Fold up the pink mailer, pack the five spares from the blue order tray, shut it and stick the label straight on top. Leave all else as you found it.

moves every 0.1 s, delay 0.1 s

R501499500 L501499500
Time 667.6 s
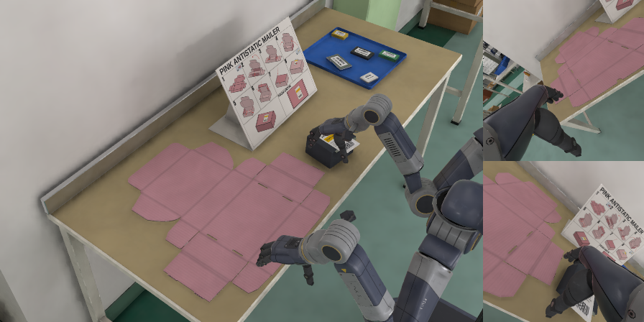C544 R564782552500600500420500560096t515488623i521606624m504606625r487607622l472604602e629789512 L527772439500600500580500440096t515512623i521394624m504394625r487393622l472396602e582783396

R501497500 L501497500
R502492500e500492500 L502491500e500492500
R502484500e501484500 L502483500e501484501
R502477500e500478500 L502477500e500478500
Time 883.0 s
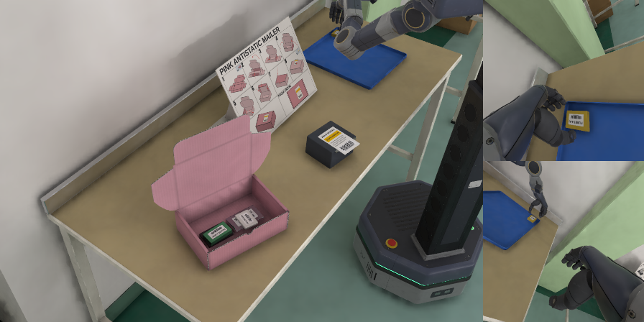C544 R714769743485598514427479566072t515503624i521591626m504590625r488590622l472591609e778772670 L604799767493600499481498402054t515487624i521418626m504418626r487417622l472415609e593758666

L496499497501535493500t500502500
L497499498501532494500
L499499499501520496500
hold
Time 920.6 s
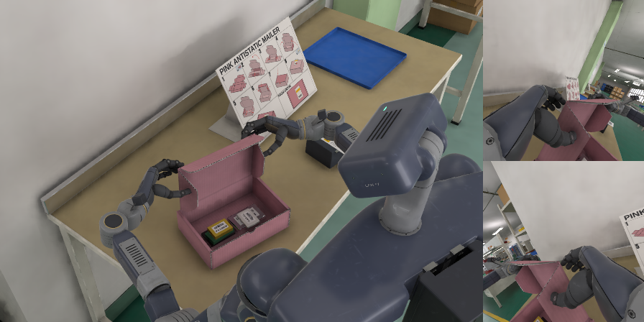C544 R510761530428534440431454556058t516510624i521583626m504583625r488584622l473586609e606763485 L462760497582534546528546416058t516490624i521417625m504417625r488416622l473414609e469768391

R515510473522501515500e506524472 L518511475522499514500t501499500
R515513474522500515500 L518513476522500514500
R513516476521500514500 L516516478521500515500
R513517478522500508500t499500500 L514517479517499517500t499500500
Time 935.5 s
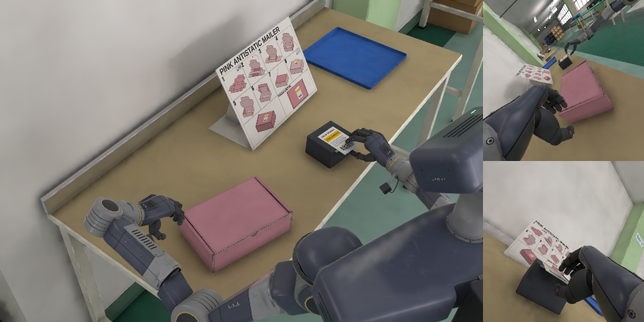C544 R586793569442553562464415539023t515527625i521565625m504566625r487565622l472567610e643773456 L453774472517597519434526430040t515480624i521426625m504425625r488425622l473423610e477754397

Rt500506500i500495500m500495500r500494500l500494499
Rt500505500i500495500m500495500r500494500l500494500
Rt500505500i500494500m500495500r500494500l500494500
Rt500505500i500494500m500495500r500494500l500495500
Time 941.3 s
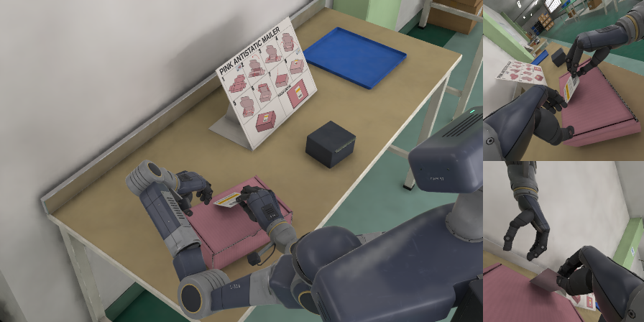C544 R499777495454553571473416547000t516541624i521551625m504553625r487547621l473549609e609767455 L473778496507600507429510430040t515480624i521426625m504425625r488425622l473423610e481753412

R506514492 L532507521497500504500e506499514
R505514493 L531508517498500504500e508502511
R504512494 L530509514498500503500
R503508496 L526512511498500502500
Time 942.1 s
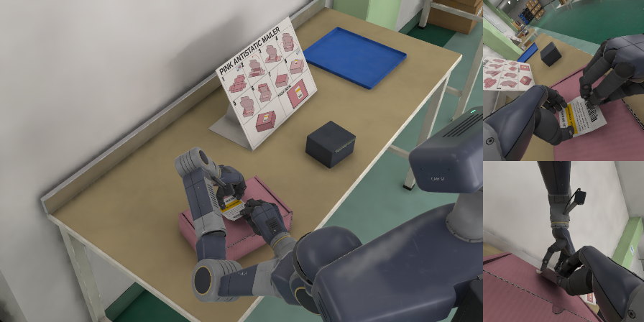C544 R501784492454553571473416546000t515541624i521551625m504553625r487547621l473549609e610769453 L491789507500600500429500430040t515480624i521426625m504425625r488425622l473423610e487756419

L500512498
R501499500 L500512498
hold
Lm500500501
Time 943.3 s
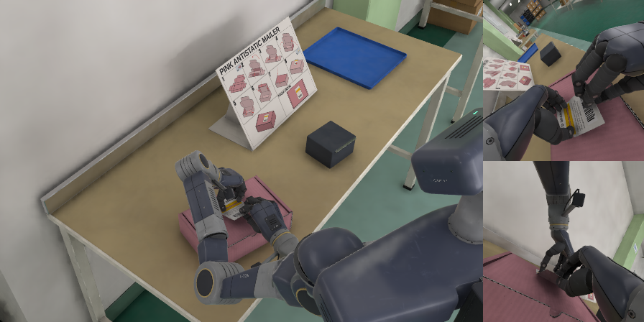C544 R501783492456558568471419551004t515537624i521555626m504557625r488551621l473552609e610769453 L491789507500600501429501430039t515481624i521427625m504426625r488425622l473423610e487756419

R500498501493500496500t500488500e500498504
R501499499489500493500t500489500r500510501l500508500
R502498496488500492500l500504500 Li499497500m500499501
R504498493488500492500 Lt500500501
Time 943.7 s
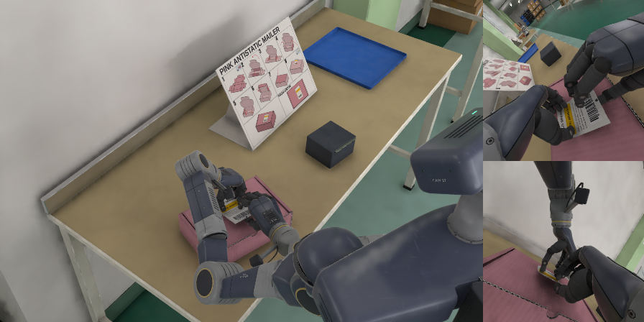C544 R501784493462571560464429561022t516527624i521564626m504564625r487564621l473565609e610768454 L491789507500600501429501430040t516481624i521426625m505426625r488425622l473423610e487757419

R506497489491499494500
R507496485493499496500t498497499 Li500498501
R508499489494500496500t499503500 Lt498500501m499498502
R506500492495500496500t500505500 Lt498501500
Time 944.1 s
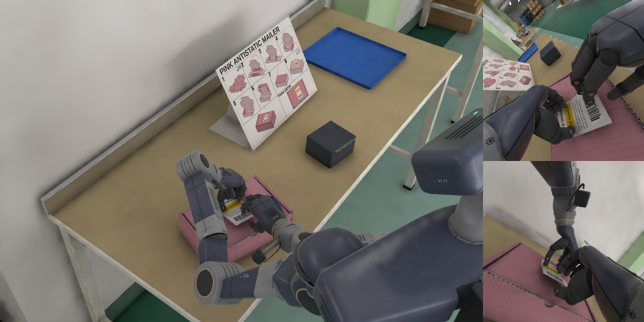C544 R504783487467580551459440568025t515525624i521564626m504564625r487564622l473567609e610769453 L491789507499600501429500430040t516480625i520425626m504426625r488425622l473423610e487756419

R504500496 Li501499500
hold
Li501499500
hold
Lm499497501
Lt498500500i501500500
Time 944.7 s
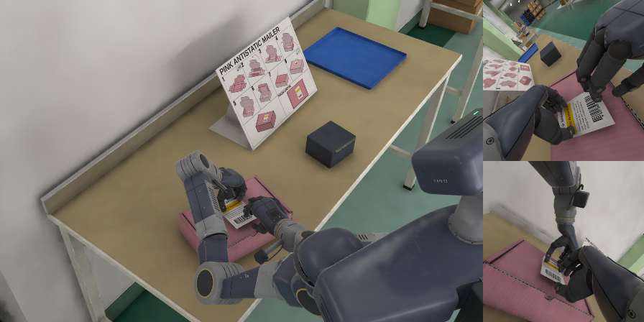C544 R505783486469581549457442569020t515529624i521564626m504564625r487564622l473567610e611769453 L491789507500600501429501430041t516481625i521424625m504427625r488425622l473423610e487757419

R499501501 Li500501500
R499501502 Lm500496501
Lt498500500
Lm500496502
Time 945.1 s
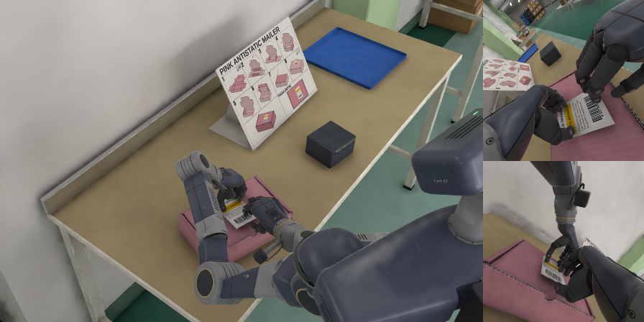C544 R505783486469581549457442569020t515529624i521564626m504564625r487564622l473567610e610769453 L491789507500600501429500430041t516481624i521424625m504426625r488425622l473423610e487757419

Li500502500
Lt497500500
R507494502t500491500i500509499m500509500r500510500l500509500 L500506498
R520483505t500483500i500517499m500517500r500515500l500516500 L501498496
R530477509t500482500i500518500m500518500r500513500l500516500e523507502 L506494490i500503500m500495502
R534476512r500512500e525506502 L514496479t501500500i500501500m500497501
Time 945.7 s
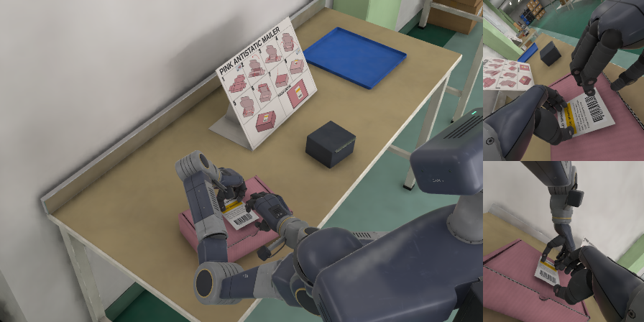C544 R512777489469581549457442569050t515514624i521580625m504580625r487578622l473582610e616771453 L492788505500600500429500430041t513481624i521426625m504423627r488425622l473423610e487758417

R535480515r500507500l500505499e525506499 L515502477t502500500i500499500m500501499
R534484519e524506497 L509510486m500503499
R533487523e523506497 L504511496i500499500m500503499
R532488525l500501500 L501510498
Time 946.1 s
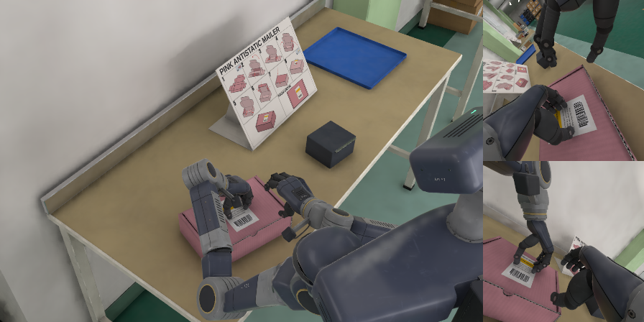C544 R525770496469581549457442569060t515509624i521584626m504584625r487584622l473586609e627774452 L496789500500600501429501429041t514481624i521426625m503424625r488425622l473423610e489762412

R532488525 L501505498m501502500
R532488525 L502496496t501499500m501502500
R533487524 L506493489
R533486523 L513495480e503508485
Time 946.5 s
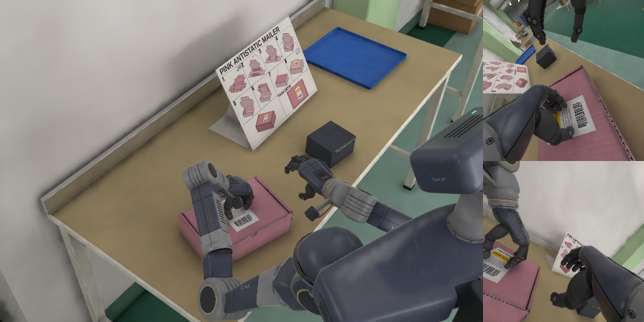C544 R538765508469582549457442569060t515509624i521584626m504584625r487585622l473587609e636776451 L497789499500600500429500430040t515481624i521426625m504426625r488425622l473423610e489763411

R526489517 L515503479
R513495507 L509510487m500499500
L503512496
R500500500
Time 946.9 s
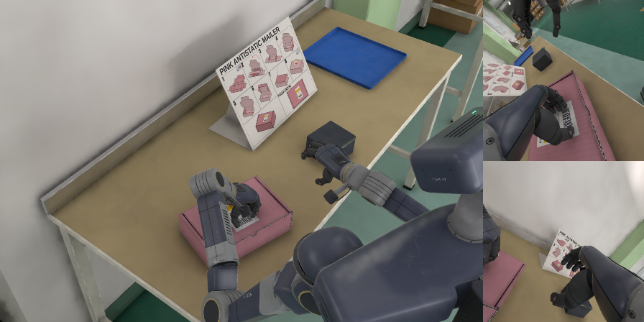C544 R547762514469581549457442569060t515509624i521584626m504584625r487585622l473587609e639776450 L501790492500600501429500430040t515481624i521426625m504426625r488425622l473423610e492766406

L499497498
L497478497499500500500
L488466492502498499500
L477470481503495498500
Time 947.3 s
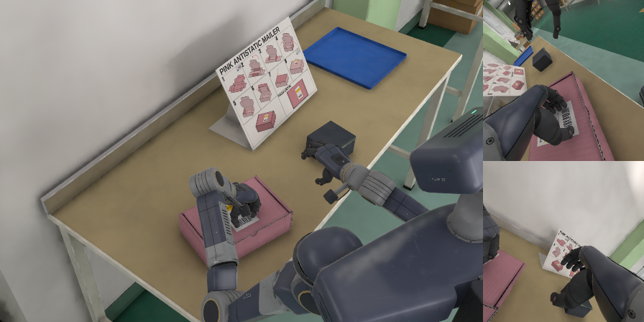C544 R547762514469582549457442570060t515509624i521584626m504584625r487585622l473587609e639776450 L500784492500600500429500429040t515480624i521425625m504425625r488425622l473423610e489765406

L467479473504493497500
L463486471504493496500e495502477
L462490471504493496500
L462490471504493497500
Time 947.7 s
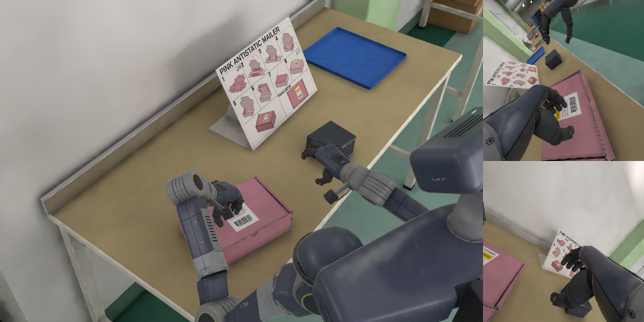C544 R547762514469581549457442569060t515509624i521584626m504584625r487585622l473587609e639776450 L485776480505600507437508423040t515480624i521426625m504425625r488425622l473423610e488766397

L462490471504493497500
L462490471505492497500
L463490471505492497500
L463490471504493497500
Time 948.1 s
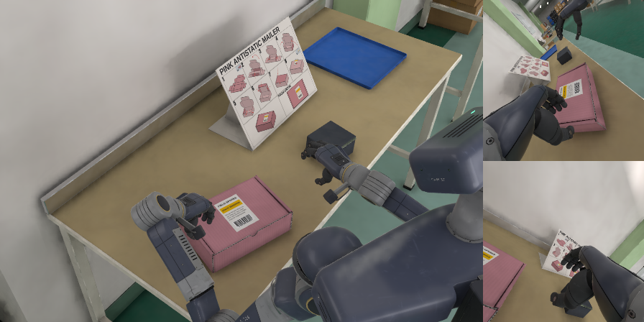C544 R547762514469581549457442569060t515509624i521584626m504584625r487585622l473587609e639776450 L469772468508598515447517417040t515480624i521426625m504425625r488425622l473423610e488766389

L462490471504493497500e491492486
L462490472504492497500e491491486
L472492477503494497500e493493490
L488496489
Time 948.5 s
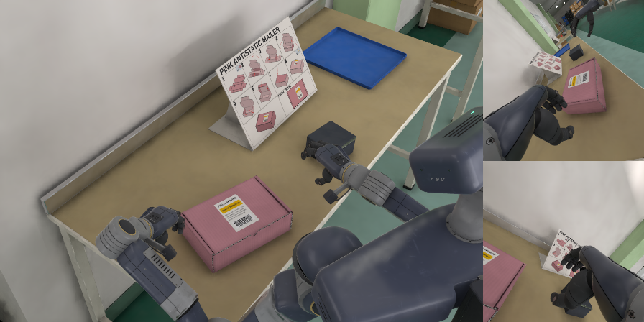C544 R547762514469581549457442569060t515509624i521584626m504584625r487585622l473587609e639776450 L451767455511597523458526413040t515480624i521426625m504425625r488425622l473423610e485763384

hold
hold
hold
L501499499
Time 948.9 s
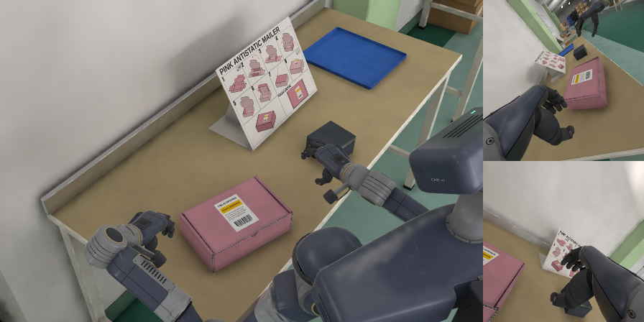C544 R547762514469582549457442569060t515509624i521584626m504584625r487585622l473587609e639776450 L451767454512597523459526413040t515480624i521426625m504425625r488425622l473423610e484763384

hold
R502499497 L501498499
hold
hold
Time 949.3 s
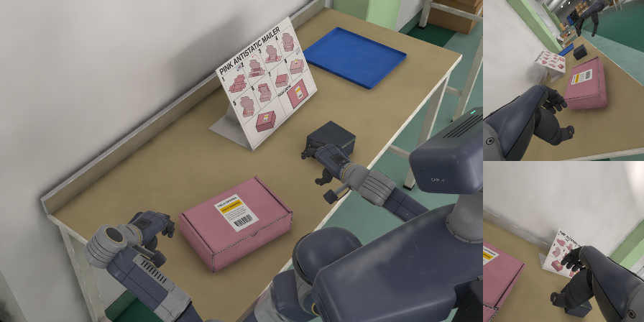C544 R547762514469581549457442569060t515509624i521584626m504584625r487585622l473587609e639776450 L451767454512597523459526413040t515480624i521426625m504425625r488425622l473423610e484763384

hold
hold
hold
hold
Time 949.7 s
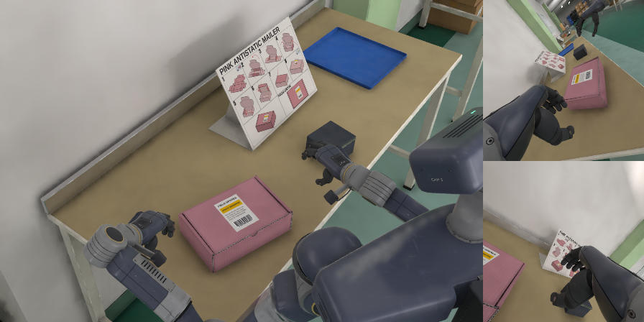C544 R547762514469581549457442569060t515509624i521584626m504584625r487585622l473587609e639776450 L451767454512597523458526413040t515480624i521426625m504425625r488425622l473423610e484763384

hold
hold
hold
hold
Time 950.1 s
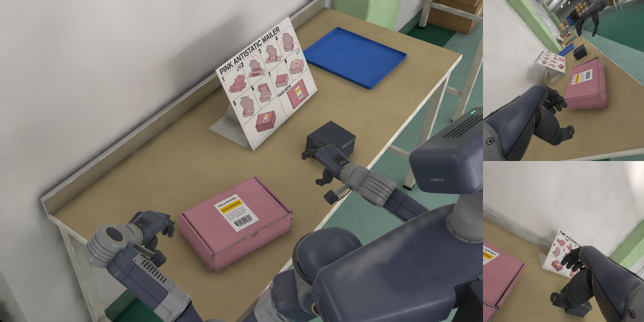C544 R547762514469581549457442569060t515509624i521584626m504584625r487585622l473587609e639776450 L451767454512597523458526413040t515480624i521426625m504425625r488425622l473423610e484763384

done
